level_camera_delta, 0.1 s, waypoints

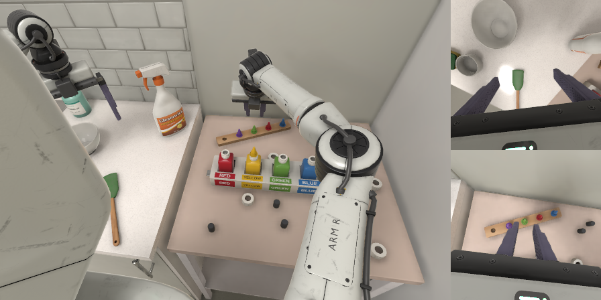R 70 531 622, 6 89 45, 99 0 -14, 33. L -397 440 491, 0 100 0, 84 0 55, 128. Base. Camera 1538, -4 76 65, 100 6 0

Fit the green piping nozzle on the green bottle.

R503555536502500499500 L500500499500500500500 B500500500
